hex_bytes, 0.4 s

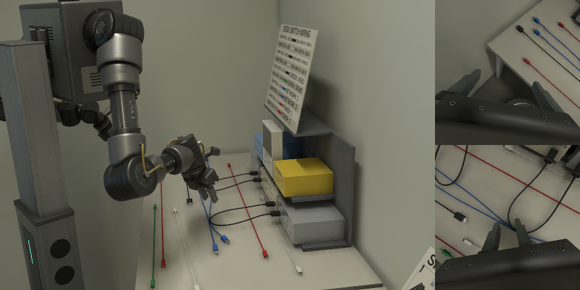R -53 609 1411, 28 91 32, 76 -1 -65, 31. L -411 557 1873, 49 79 38, 62 0 -79, 110. Base. Camera 1486, -1 29 96, 100 5 0

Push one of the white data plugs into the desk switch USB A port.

73151F7CF9938034B5B85800800800800800800000800800800
